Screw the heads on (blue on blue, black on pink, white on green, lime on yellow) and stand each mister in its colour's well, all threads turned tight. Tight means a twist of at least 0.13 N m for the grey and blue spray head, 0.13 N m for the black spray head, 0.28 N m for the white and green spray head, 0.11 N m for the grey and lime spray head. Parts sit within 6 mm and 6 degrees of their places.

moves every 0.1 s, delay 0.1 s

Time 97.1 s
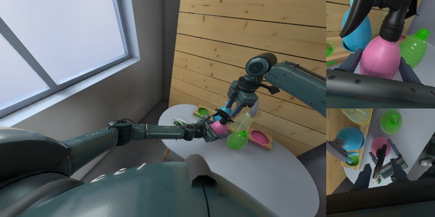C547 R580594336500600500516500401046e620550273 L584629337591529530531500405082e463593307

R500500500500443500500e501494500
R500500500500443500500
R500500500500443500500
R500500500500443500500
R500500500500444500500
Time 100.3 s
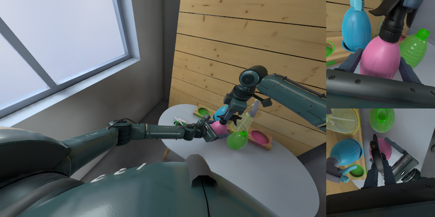C547 R580604336500600500446500416014e619557272 L584629337591529530531500405082e463592308

R501500500500553499500e500502499
R500500500500554499500
R500500500500554500500
R500500500500553500500
R500500500500553500500
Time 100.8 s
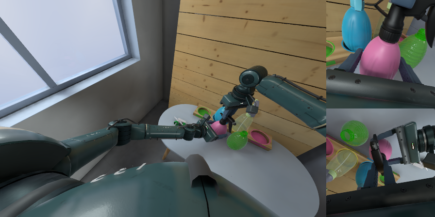C547 R580604336500600500400500501014e618559272 L584629337591529530531500405082e463592308

R500500500500553500500e499502500
R500500500500554500500
R500500500500551500500
R500500500500539500500
R500500500500528500500
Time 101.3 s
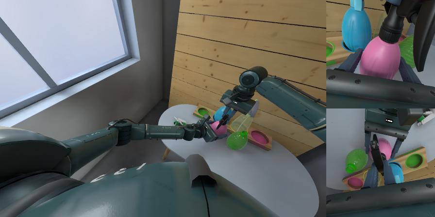C547 R580604336499600500441499581014e617562272 L584629337591529530531500405082e463593307

R500500500500522500500
R500500500500521500500
R500500500500521500500
R500500500500521500500
R500500500500521500500e500499501
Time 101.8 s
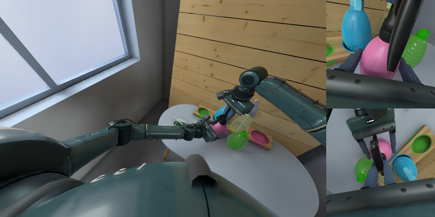C547 R580604336500600500478500598014e617564272 L584629337591529529531500405082e463593307

R500500500500521500500
R500500500500516500500
R500500500500498500500 L500500500500500500500
hold
hold
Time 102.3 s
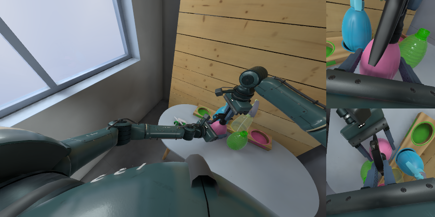C547 R580604336500600501493499600014e617564272 L584629337591529530531500405082e463593307

hold
hold
L500500500500501500519
hold
L500500500
hold
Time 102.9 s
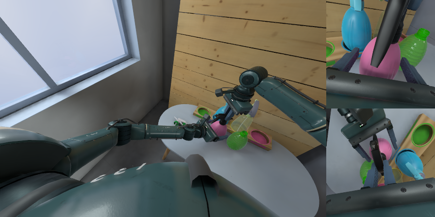C547 R580604336500600500492500600014e617564272 L584629337591529529531500405101e463592308

hold
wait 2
L496499499
L491497497
L484494494
L477492492
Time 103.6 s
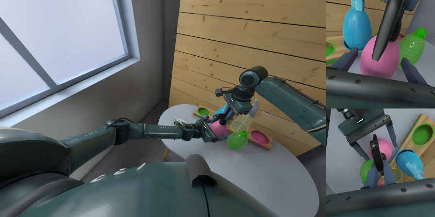C547 R580604336500600500492500600014e617564272 L580627336591529529530500405101e458592309

R500497500 L470489490
R500492500 L467485489
R500481500 L468483490
R500471500500499500500e504478505 L473484491
R499459501500497500500e507463505 L482487494
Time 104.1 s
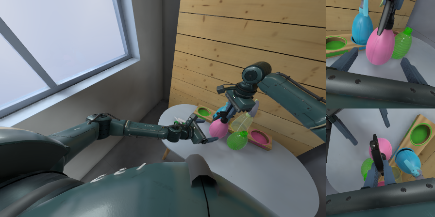C547 R580596336500600500491500600014e618559273 L564620330591529529531500405101e440587312

R500450500500495500500e506455505 L489491496
R502447499500493500500e504452504 L494495498
R504448498500491500500e503452499
R511457495500490500500e505459493
R520465490500489500500e509470486
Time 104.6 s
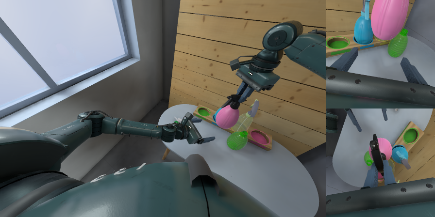C547 R583570335500600501477499597014e621534273 L561617329591529529530500405101e436586312

R532480483500489500500e516487477
R540489478500489500500
R546497475500490500500
R549499475499490500500
R549500481499489500500
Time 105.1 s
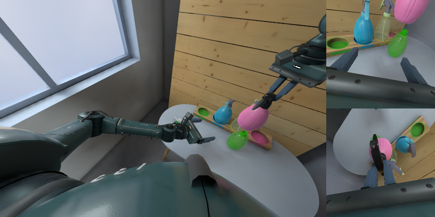C547 R605564323499600501457499590014e631532257 L560617329591529529530500405101e436586312

R550500488500489500500
R551500499500489499500
R549500510500489499500e499496502
R545505517500489499500
R539512520500489499500
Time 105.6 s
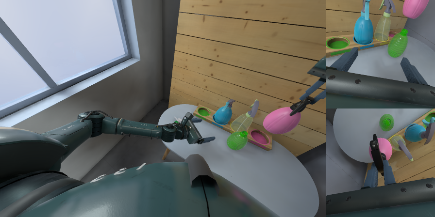C547 R632564324499600500439499580014e633532253 L560617329591529529530500405101e436586312

R529524517500489499500
R520534512500489499500
R510543506500490500500
R503549502500491500500
R501544501501494500500
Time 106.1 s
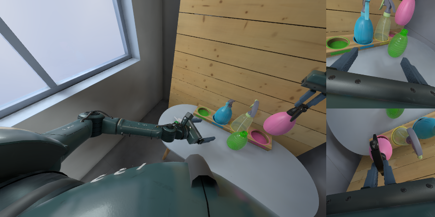C547 R641584330500600500425500566014e632540256 L560618329591529529530500405101e436586312

R500535501501496500500e502509497
R499522500e501504498
R499512500
R500505500500500500500
hold
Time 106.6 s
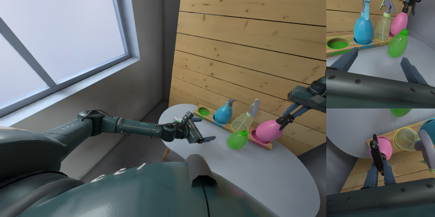C547 R641594330499600501423499564014e632542255 L560616329591529529530500405101e436585313

hold
R500502501
R500505502
R500509502
R500512502
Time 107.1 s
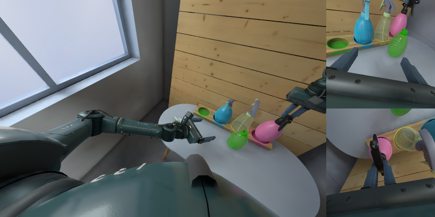C547 R641597330499600500423499564014e632543256 L560616329591529529530500405101e436585313

R500512501
R500511500
R500508500
R500504500
R500501500
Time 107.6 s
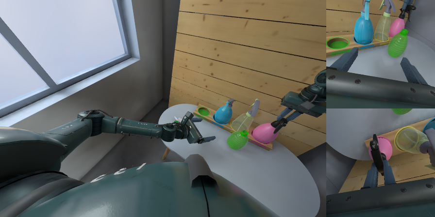C547 R641602331500600500423499564014e631545256 L560616329591529529530500405101e436585313

hold
hold
R500501500500500500513 L494497499500500500495
R500500500500500500524 L485492498
R500493500 L474486496
R498485500501501500500 L465482495499500500495
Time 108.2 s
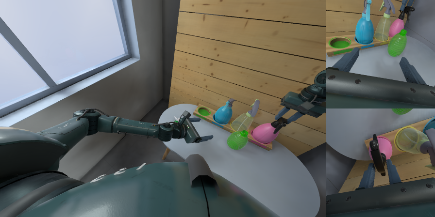C547 R641601331499600500423499564037e631544256 L554613328591529529530500405096e430582313

R489478501505503502500 L459479494496499500500
R479474501510506506540 L457478493492498500495
R468474501515511511540 L463481493485497499500
R457476501518515515540 L470485495477496499495
R449480500519518520537e510501462 L477489496469493499500
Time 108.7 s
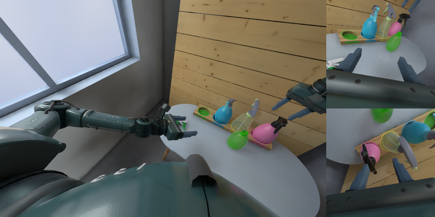C547 R627588331487596523436474572065e636543244 L533603324590535526535478409081e409568311

R446484500518520525500e508500462 L481492496465491500495
R448490500515521529500 L484494496463490501500
R452496500512521531500 L484495496463489501495
R455502500509521533500 L484494496463487502500
R459509499506521534500 L484494495464486504495
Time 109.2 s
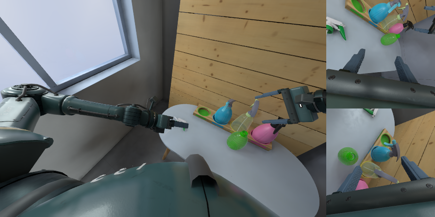C547 R600584331458571556492435576093e639545226 L523600322585550515550428452071e403553312

R462516499503521534500 L483494496464485505500e493473499
R466518499501520533500 L483494496465485506495e494479497
R467519499500520534500 L483494495466483507500e493482496
R469519499499520534500 L484494495467482508495
R471517499498519531500 L484494496469482508500
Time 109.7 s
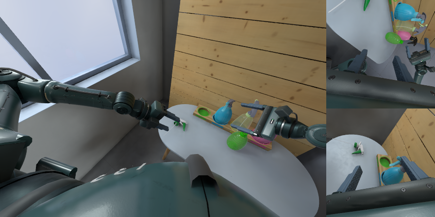C547 R581594330448538577560452564093e638551222 L514597320576565502563426522056e399542310

R474515499497518529500e499507515 L485494496471483508495
R477514500496517527500 L485494496472482510500
R480514500496516525500 L484494496471480512500
R484511499497512519500 L483493495471478513500e498488498
R490507499498508512500 L482494495472478513500e499487498
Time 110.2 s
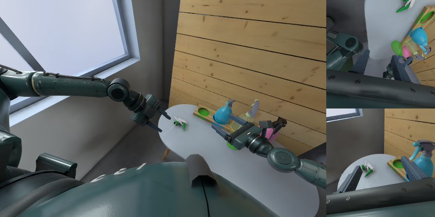C547 R569602329459522589590493543093e637558230 L505593318564576489554466577051e397538308

R495503500499504507500 L482494496473477514500e499490498
L482494496474476516500
L482493496475475517500
L483492496477475518500
L483493496478475519500
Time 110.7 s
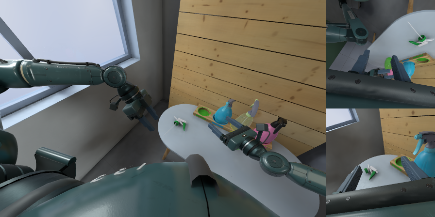C547 R568602329461520590592500540093e636559231 L495589315547585476512521597051e397532307

R500501500 L482493496479475519500
L482493496480474520500e504486501
L482493495481474522500
L482492496483474523500
L481492496484473523500
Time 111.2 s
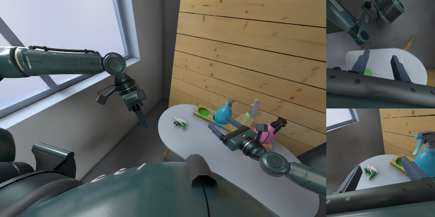C547 R568602329461520590592499540093e636560231 L484585313528588463453547575051e399526308

L482492496486473524500
L482492496487473525500
L482492496489474525500e506486501
L482492496490474526500e507485501
L484492497491476525500e506488501
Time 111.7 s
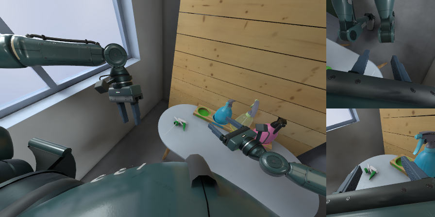C547 R568602329461520590592499540093e636560231 L474580311509587452407525528051e401519308

L485493497493479522500e505489500
L489495497496484517500e504492500
L493497498497489512500
R500500500500501500500 L496498500498494506500
hold
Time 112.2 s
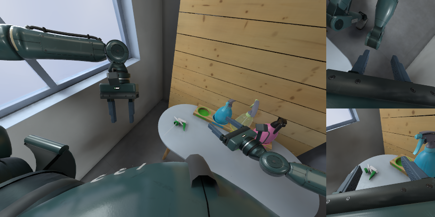C547 R568602329462520590592499539093e636560231 L469578310499584446400499500051e403516308

hold
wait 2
R499500501500499500500 B500500499
R497500502 B500500497
R496500502500499500500 B500500495
R496500502500499500500 B500500494
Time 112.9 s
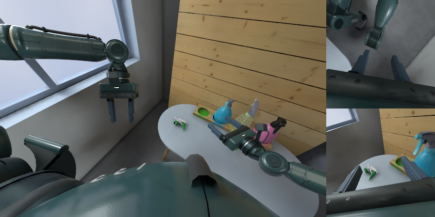C547 R567602330461520590592499540093e636560232 L469578310499584446400499500051e403516308

R496500503500499500500 B500500494
R494500504500498500500 B500500493
R493500504500498500500 B500500491
R493500505500498500500 B500500489
R492500505500498500500 B500500488
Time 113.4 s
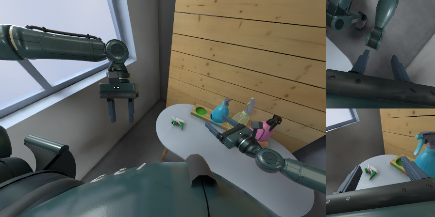C547 R564602332458520589590499543093e635561234 L469578310499584446400499500051e403516309

R490500505500498500500 B500500487
R489500505500497500500 B500500486
R489500506500497500500 B500500485
R488500507500497500500 B500500484
R487500506500496500500 B500500483
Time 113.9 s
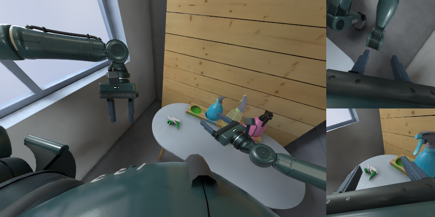C547 R558602335454520586588499547093e634563239 L469578310499584446400499500051e403516309

R486500506500496500500 B500500482
R486500507500496500500 B500500482
R484500507500496500500 B500500481
R484500507500496500500 B500500480
R483500507500496500500 B500500478
